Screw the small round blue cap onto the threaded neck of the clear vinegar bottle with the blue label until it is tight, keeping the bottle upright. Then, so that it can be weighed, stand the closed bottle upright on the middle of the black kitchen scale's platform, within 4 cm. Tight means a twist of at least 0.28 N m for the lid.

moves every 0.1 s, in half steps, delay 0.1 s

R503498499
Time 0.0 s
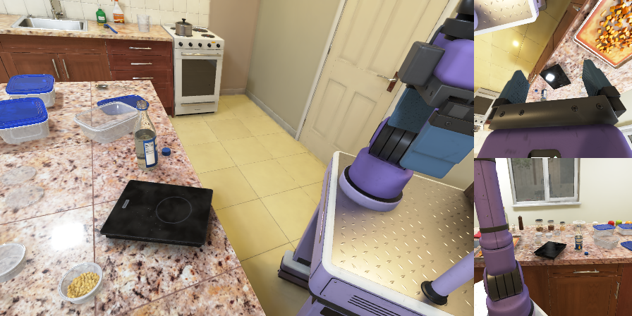C536 R557532310500600500464500407094e623460388

R501500507500498500500
R496504521501494503500
R488508543500486504500
R479514565502480505500
R469518585502478505500
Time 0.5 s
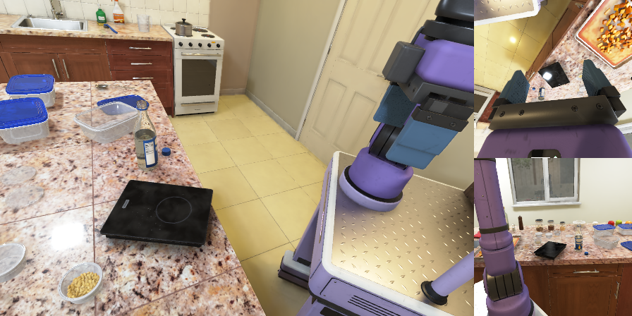C536 R555534317498600500471500404094e624460390

R462522595502476505500
R459522596501476507500
R456524594501478507500
R450526596501478507500
R447526592501476507500
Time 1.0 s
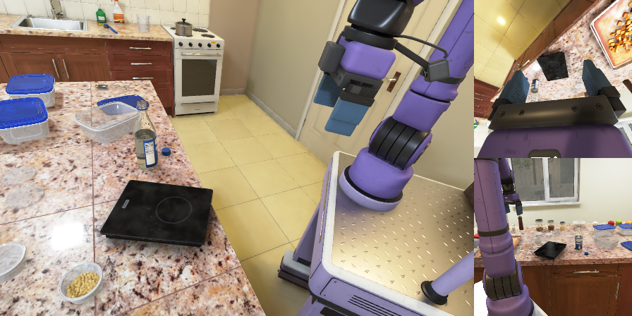C536 R544541343492600500493500400094e629460398

R447524590501476507500
R443528588501478507500
R440530584501478507500
R439530583501476507497
R437532582499476506500
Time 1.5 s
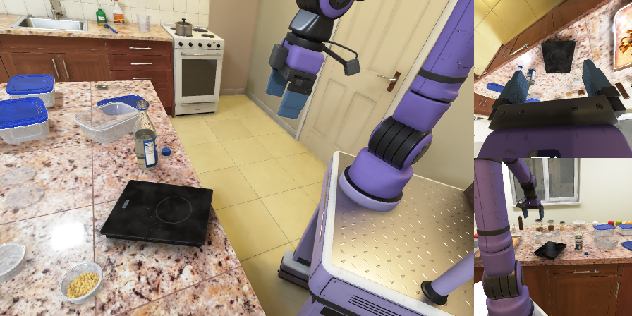C536 R528549367487599498515500401094e627460398

R435534582499476506496
R432536578499476506500
R432538574498476508496
R430540573498476508500
R431540571498476508496e418518477
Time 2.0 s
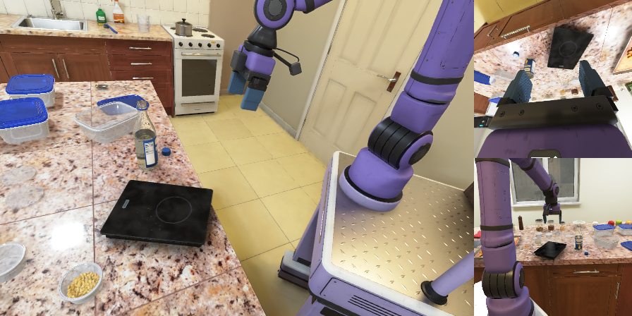C536 R509559389482598492537499407083e612461393

R429544567499476506500
R431546562499476506496
R429550563496478507500
R428552560496476507496
R430554555497476505500
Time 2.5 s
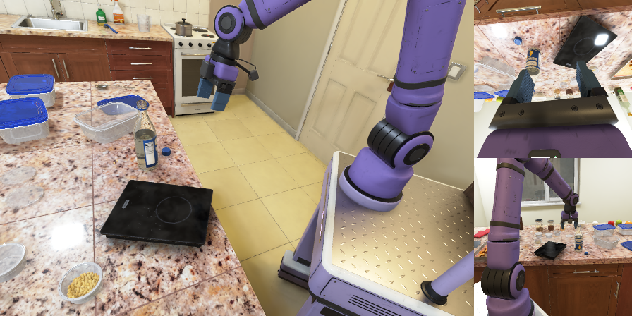C536 R490572407479597486556500417071e588468390

R431560553496476504496
R432564547495476506500
R433568545495476506496
R436570540495478506500e415562540
R437578536496478504497
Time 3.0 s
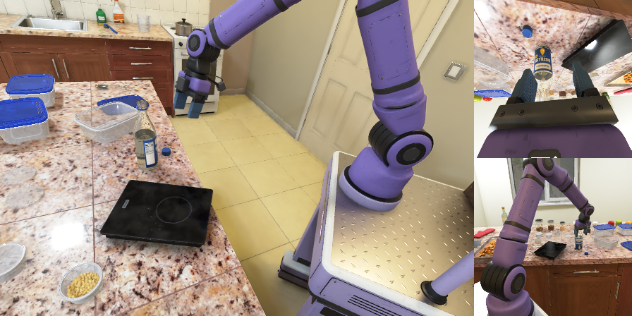C536 R470590421479595477574499432063e563481400

R442582527496476504500
R446588524496476504500
R454586517496476504500
R462582510496476504500
R473564505496482504500e459560529
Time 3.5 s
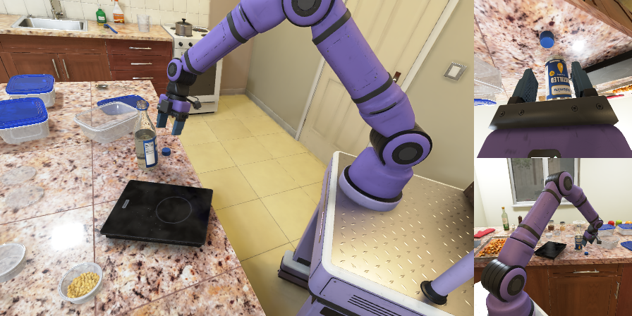C536 R455614429483593468587499451060e542501413

R486542502496488503500e472540515
R494522499499492502500
hold
hold
hold
hold
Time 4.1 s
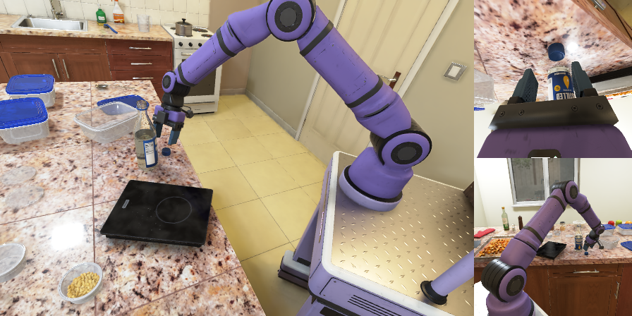C536 R452623429484592465591500458060e535511417

hold
R504494497
hold
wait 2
R504510493
R505524489500500500493
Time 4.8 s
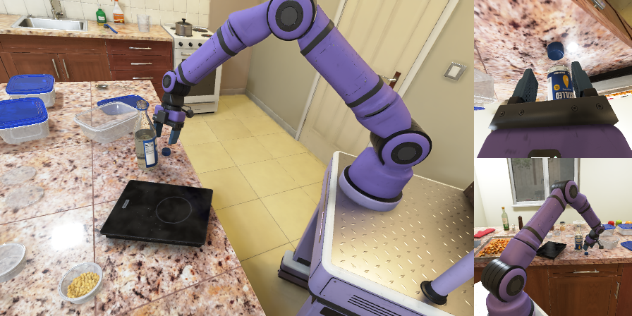C536 R452622429484592465591500458060e536510417

R508536488
R508538488499500502493
R506532492
R504520497
R503510499
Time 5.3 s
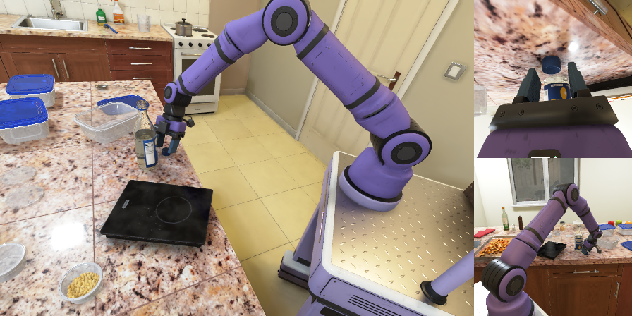C536 R453631426483592464591500458049e533514418

hold
hold
R500498500500500500460
R500498500500500500460
R503498499500500500460
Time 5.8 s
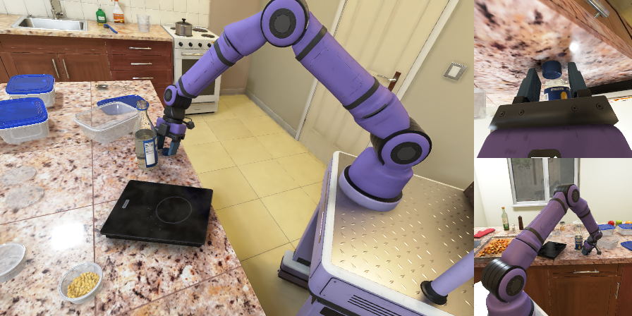C536 R453633426484592464591500458038e533515419

R503496499500500500469
hold
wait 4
R503486499500496500500
R504472500500490500500
R505448503500480500500
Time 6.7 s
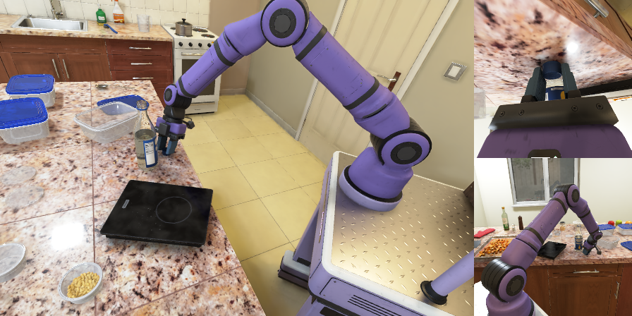C536 R453632426484592464591500459030e533514419

R506426505500474500500e517472493
R508408506500472500500
R507400504500472500500
R506398505500474500500
R506396501500472500500
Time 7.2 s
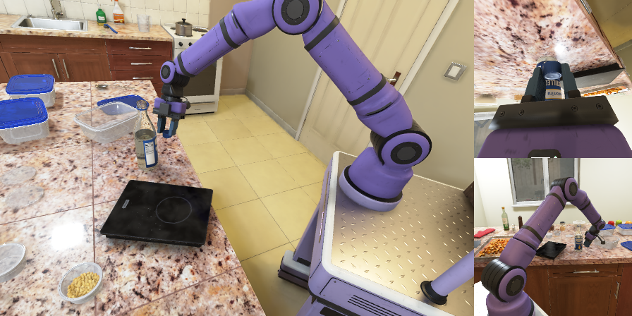C536 R455612428493592462598500481030e539506418

R504394497500472500500
R500398491500472500500e517478488
R495400482500472500500e510484485
R488404470500472500500e505492485
R478420454500472500500
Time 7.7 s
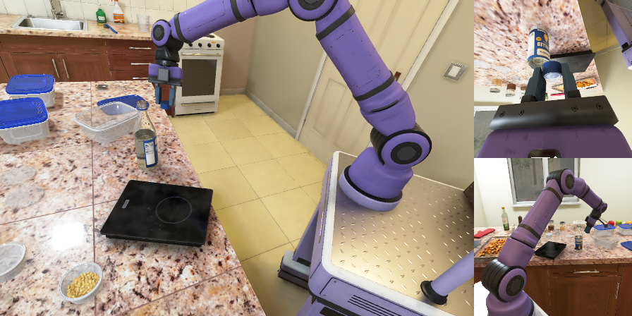C536 R455584426503592461600500508030e545498416

R470440438500472500500
R467468432500472500500
R469486433500474500500
R477500448500480500500
R486500469500488500500
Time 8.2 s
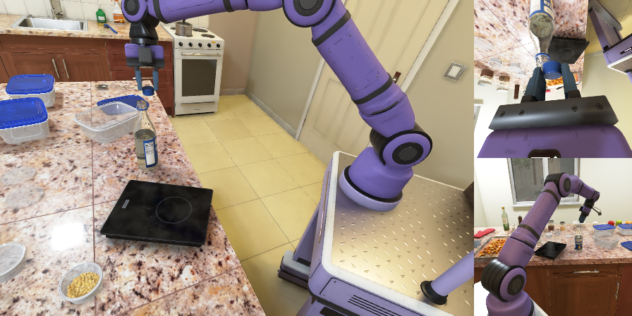C536 R446571411513592464594500533030e540503410

R495500487498494499500
hold
hold
hold
hold
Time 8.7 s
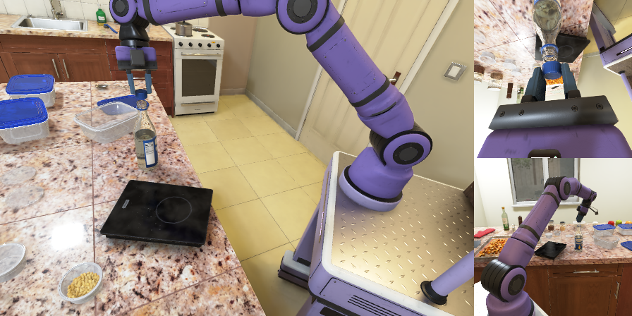C536 R444571407516592464592500539030e538506409

hold
R503498499
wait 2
R501504498
R499510497
R500518496
R502520496
R503520499
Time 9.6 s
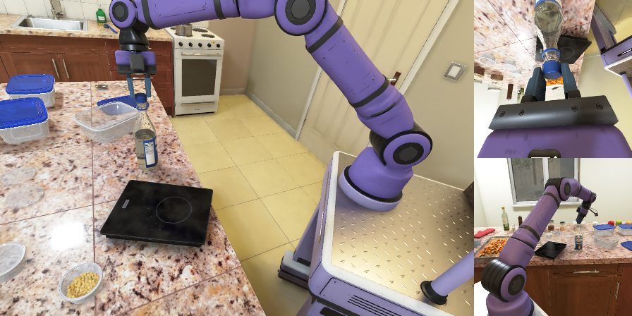C536 R444574406516592464592500539030e537506409

R502518501
R502524501
R503528499
R503528499499500502500
hold
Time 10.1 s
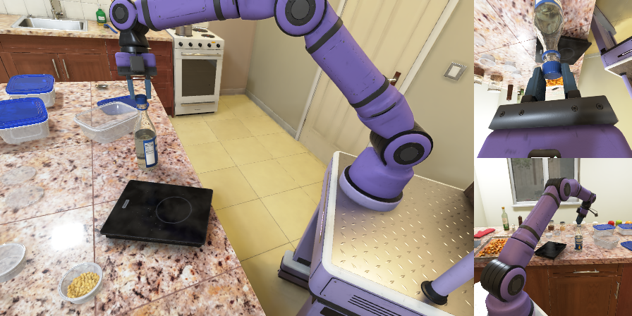C536 R444575406515592464592500539030e537507409

hold
R503514499
R503502499
R503500499
R504500500
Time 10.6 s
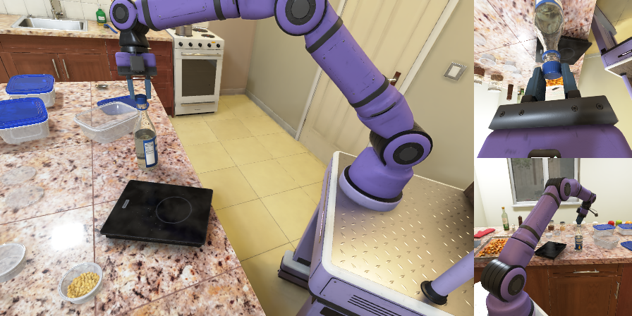C536 R444575407515592464592500539030e537507409

hold
R504496502
R504500502
R503504499
R501508498
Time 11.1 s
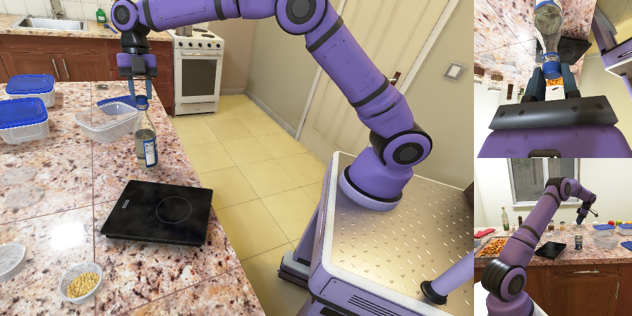C536 R444575407515592464592500539030e537506410

R501510498e495506493
R503508499
R503504499
R502504501
hold
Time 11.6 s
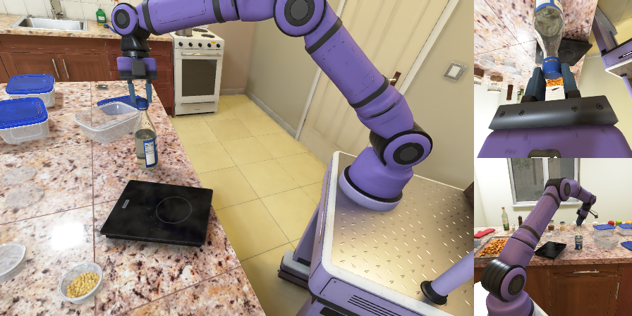C536 R444577407515592463592500539030e537507409

hold
R503500499502500501514
R503500499504500502500
R503500499515500505500
R502500501528500512500
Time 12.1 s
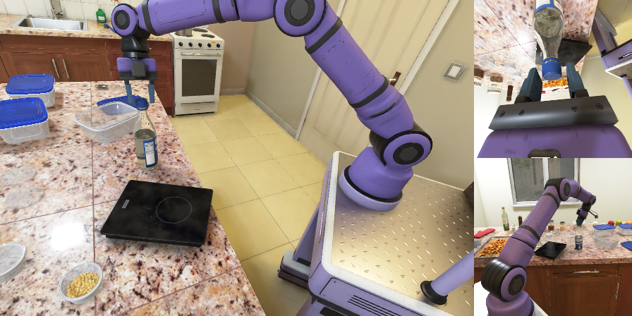C536 R444578407514593465592500539044e537507409

R501502503533500514500
R500504504533500514500
R500504504531500513500
R500502504530500512500
R500498504520500510500
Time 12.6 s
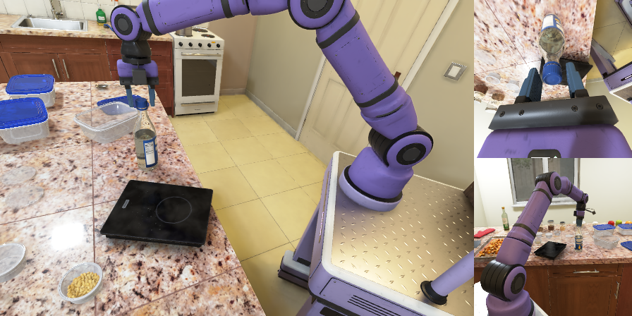C536 R444579408503600494592500539044e541500399

hold
hold
R503498499500500500460
R503498499500500500460
R503498499500500500462
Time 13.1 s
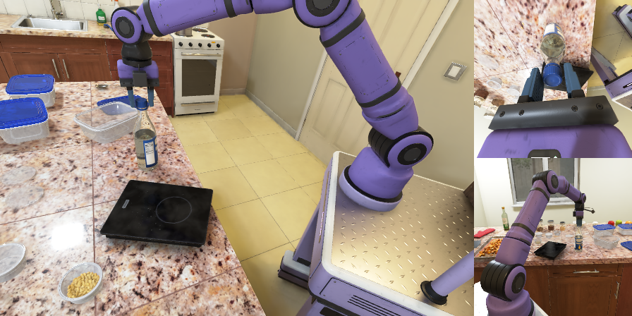C536 R443580408500600500592500539031e542499395

hold
R503498499500504500500
R503504499500516500500
R501510498500532500500
R501512498500558500500
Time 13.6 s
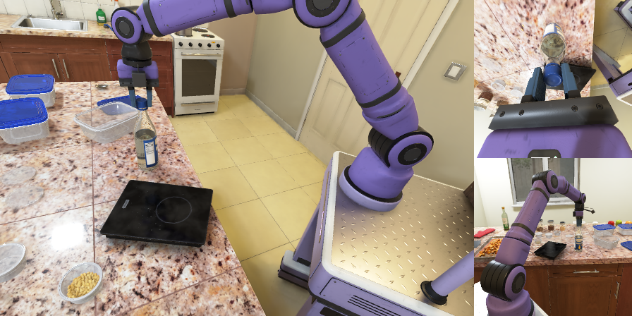C536 R443580408500600500595500531030e542499395

R503514499500580500500e493510470
R503514499500598500500e492512462
R502516496500606500500
R501516498500608500500
R501516498498610499500
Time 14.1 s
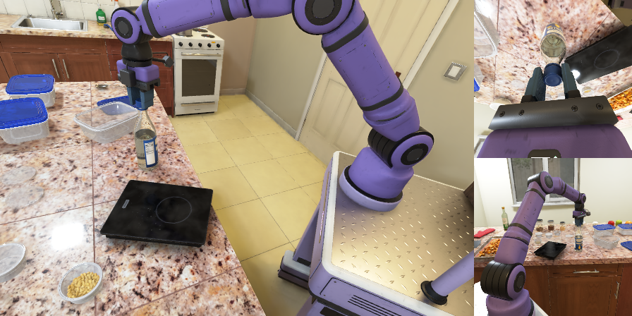C536 R443580408500600500587500450030e542500388

R504518497498610499500e489518463
R504518497500612500500
R502520496500612500500
R501520498498610499500
R502520496498610499500e488526465
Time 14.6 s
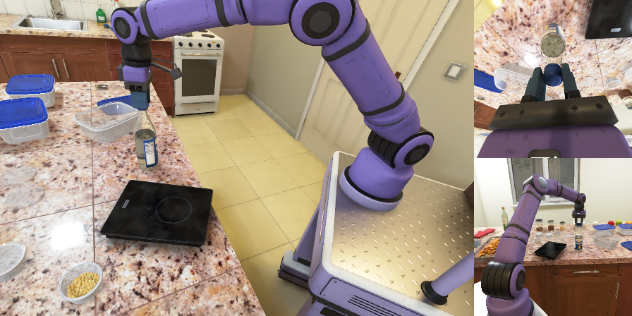C536 R444580409500600500501500400030e540504379

R502522496498610499500
R502522496498610499500
R503524499498610499500
R503524499498610499500e487530467
R502524496498612499500e486534464
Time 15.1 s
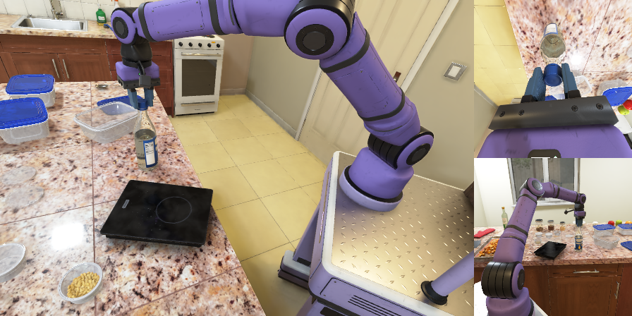C536 R443580409500600500421500439030e538508371

R502526496498612499500e486532469
R502526496498612499500e487532471
R504528497498612499500e487534471
R504528497498610499500e489534472
R504528497498594499500
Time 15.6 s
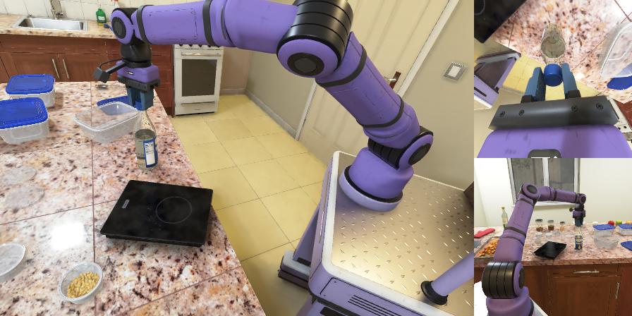C536 R443580409500600500411500547030e536515363

R502532496500576500500
R502540496500558500500
R502550496498546499500
R502556496498540499500
R504560497500536500500
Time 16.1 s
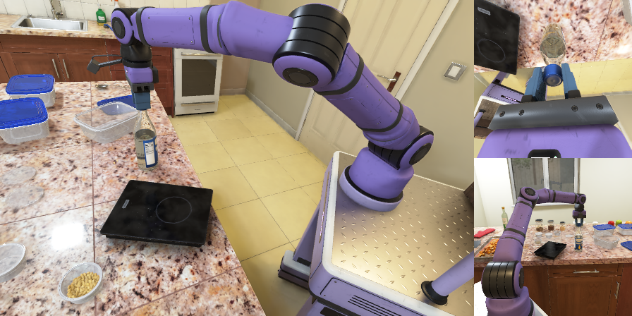C536 R443580409500600500453500588030e535519360

R502560496500532500500e489532481
R502560496498528499500e488534483
R502560496498524499500
R502560496499520497500
hold
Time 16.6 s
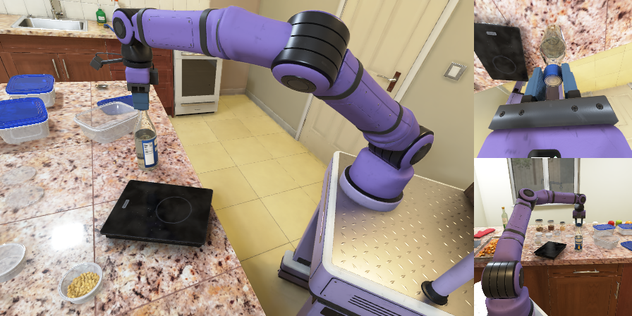C536 R443580409499600500476499597030e534521358

R502560496499506497500
R502560496499506497500
hold
R502560496499504497500
R502560496499504497500
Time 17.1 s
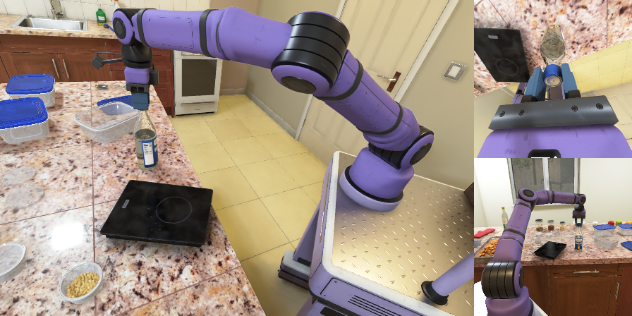C536 R443580409499600500480499598030e534521358

hold
hold
R504536497
R504514497
R504496497
R505476498
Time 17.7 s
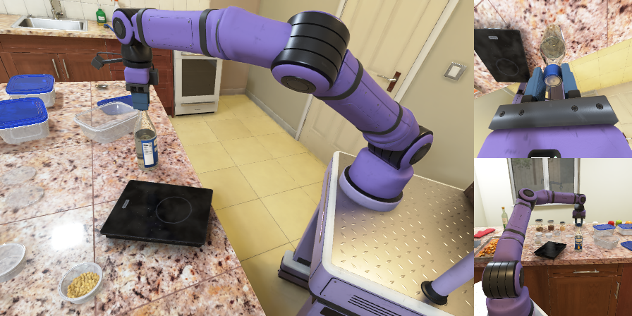C536 R444580409499600501482499598030e535521358

R508452493
R512432486
R521424466e525472481
R531428446
R539446426
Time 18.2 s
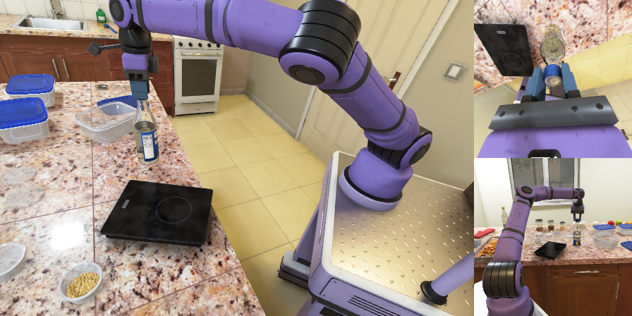C536 R446569405500600500482500598030e538516356

R544466419
R546480416
R547486414
R548494412
R547498414e553492444
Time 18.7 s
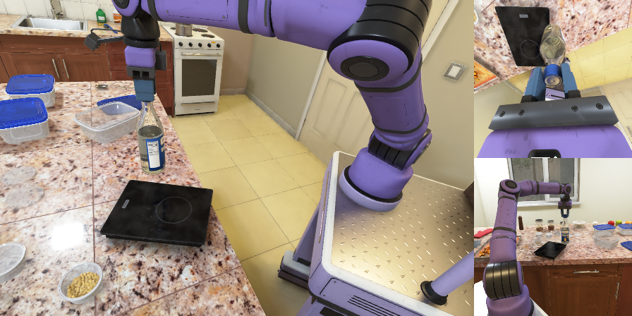C536 R457562383500600500482500598030e553508342

R543504418
R541510427
R535514444
R525518459
R514520476
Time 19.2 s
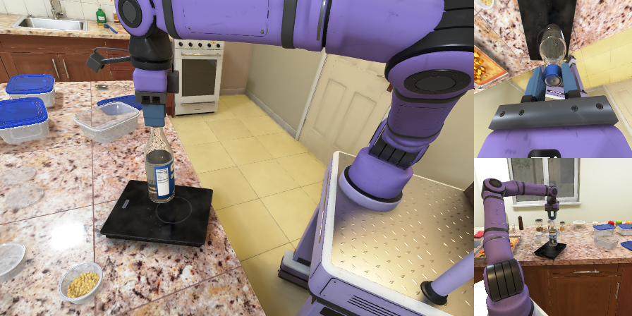C536 R467565362500600500482500598030e566506329

R510520485
R506514492
R505510498
R504504500
R502500501
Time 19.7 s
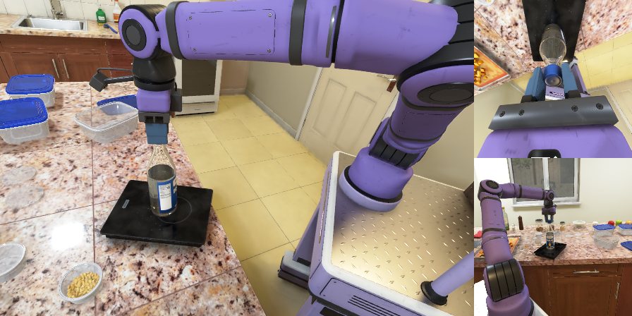C536 R469572358500600500482500598030e568507326

R502498501
hold
hold
R502494501
hold
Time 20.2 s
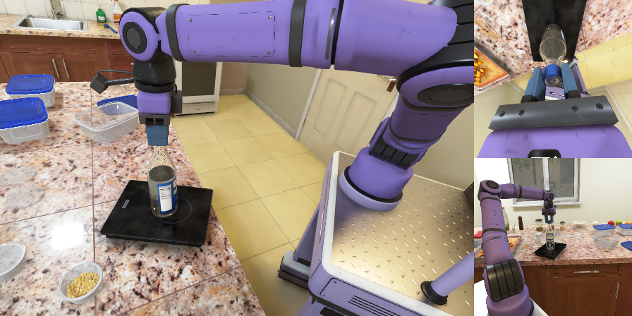C536 R469572358500600500482500598030e568508326

hold
hold
hold
hold
hold
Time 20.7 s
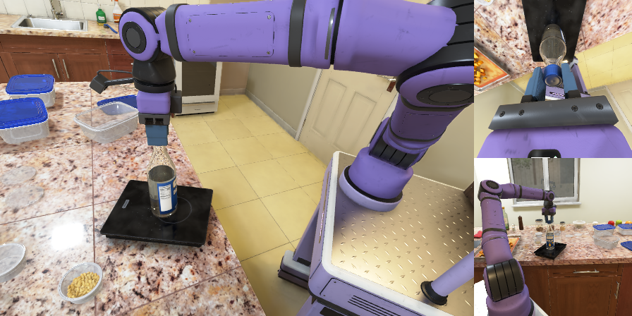C536 R469572358500600500482500598030e568508326

hold
R502498501500500500515
hold
hold
R504498500
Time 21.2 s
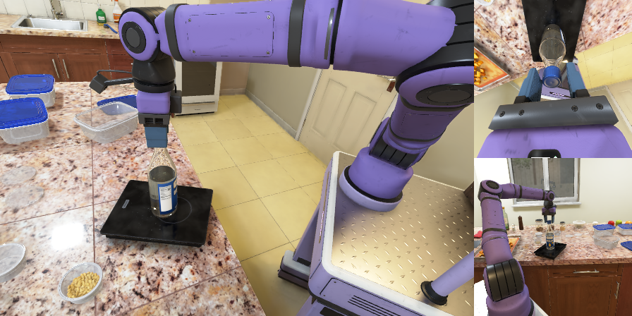C536 R469572358500600500482500598045e567508326

R504496500500500500540
R504486500500500500540
R505472498500500500527
R509452500
R513438502
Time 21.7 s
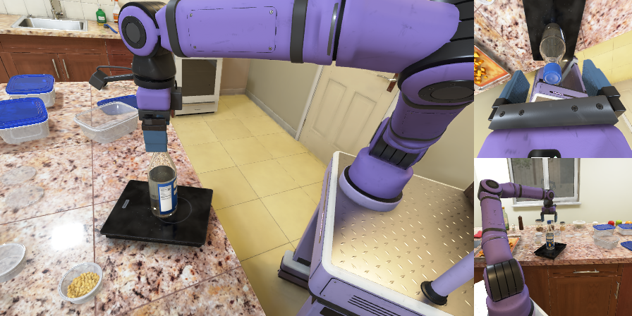C536 R469569357500600500482500598093e568506326

R520432505
R524440505
R521456506
R515474505e512492499
R508488502
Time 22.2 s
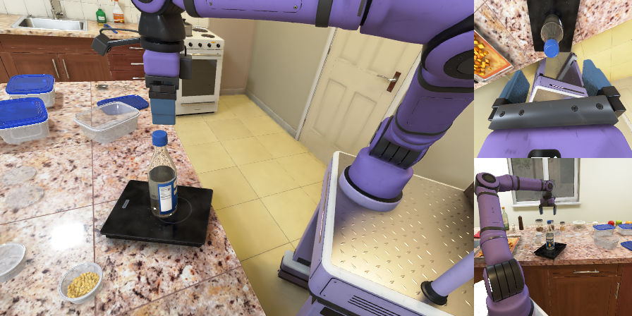C536 R474555358500600500482500598093e574499329

R504496500
hold
hold
hold
hold
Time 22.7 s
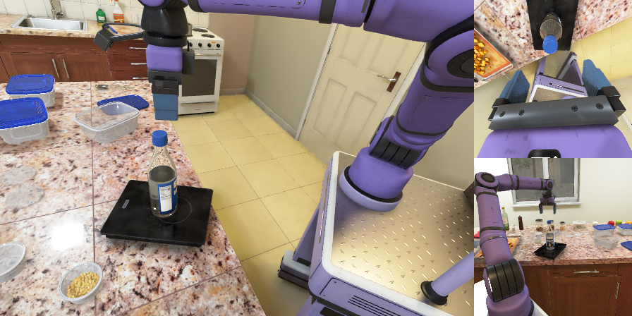C536 R474553359500600500482500598093e574499329

hold
hold
hold
hold
hold
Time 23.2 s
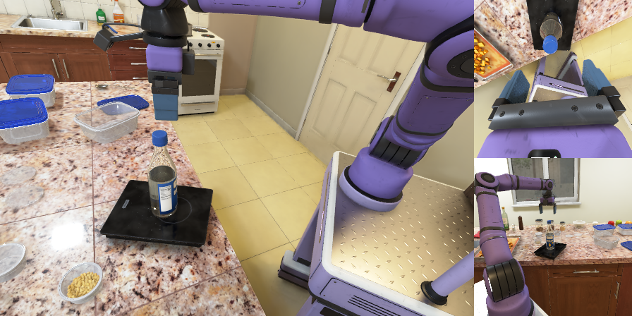C536 R474553359500600500482500598093e574499329

done
